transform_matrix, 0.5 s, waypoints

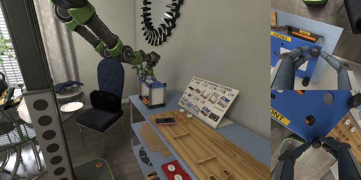R 650 7 231, 11 -15 -98, 60 -78 19, 24, tips 0 -21 144, 12 17 145, -12 24 147. L 696 254 231, 1 -18 -98, -1 98 -18, 23, tips 0 20 144, 12 -24 147, -12 -16 145. Base. Camera 21 -887 582, 45 83 -34, 88 -48 -2
right matrix: 0.794 0.597 0.114 0.650 0.608 -0.779 -0.154 0.007 -0.002 0.192 -0.981 0.231; gripper: 0.024; thumb: 0.000 -0.021 0.144; index: 0.012 0.017 0.145; middle: -0.012 0.024 0.147
left matrix: -1.000 -0.009 0.007 0.696 -0.010 0.983 -0.185 0.254 -0.005 -0.185 -0.983 0.231; gripper: 0.023; thumb: 0.000 0.020 0.144; index: 0.012 -0.024 0.147; middle: -0.012 -0.016 0.145
base: 0.000 0.000 0.000

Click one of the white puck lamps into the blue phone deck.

right matrix: 0.792 0.600 0.113 0.648 0.611 -0.776 -0.156 0.007 -0.006 0.192 -0.981 0.230; gripper: 0.034; thumb: 0.000 -0.026 0.145; index: 0.012 0.026 0.147; middle: -0.012 0.025 0.147
left matrix: -1.000 -0.012 0.004 0.693 -0.012 0.983 -0.185 0.253 -0.002 -0.185 -0.983 0.230; gripper: 0.033; thumb: 0.000 0.025 0.145; index: 0.012 -0.025 0.146; middle: -0.012 -0.025 0.147
base: 0.001 0.000 0.000
